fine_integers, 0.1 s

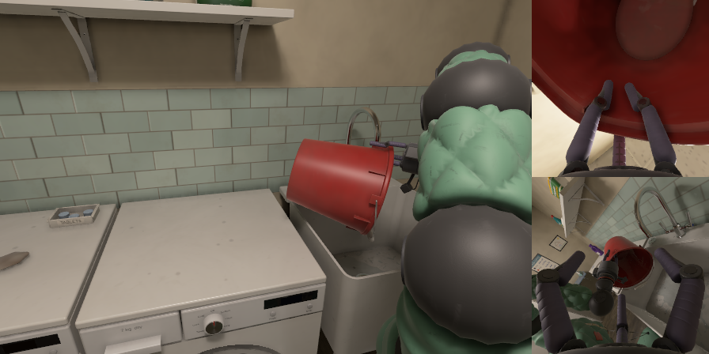R 494 -412 1216, 67 74 -7, 71 -66 -23, 102. L 597 -112 1135, 78 62 1, -54 68 -50, 26. Camera -118 415 1393, 89 -24 -39, -26 -97 2
49383,-41182,121607,-18121,-5644,-15187,10193,59747,-11190,113503,-8782,12945,1201,2621

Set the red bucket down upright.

49348,-41187,121621,-18134,-5647,-15191,10197,61851,-7078,114130,-10291,13955,587,0
